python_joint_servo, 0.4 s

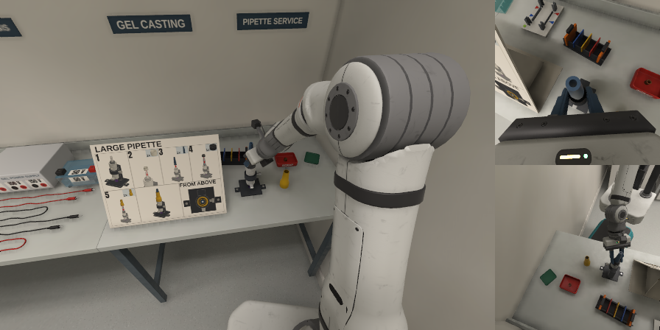R joints -15 18 116 50 21 108, 586 208 157, 42 40 -82, 69 -72 0, 32. Torso joints 432. Camera 6 159 670, 74 8 -67, 11 -99 0
arm.servo_j([-0.268, 0.313, 2.033, 0.874, 0.365, 1.880])
arm.gripper.move(0.032)
torso.move(0.432)

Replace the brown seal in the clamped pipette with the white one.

arm.servo_j([-0.292, 0.308, 2.045, 0.820, 0.305, 2.014])
arm.gripper.move(0.000)
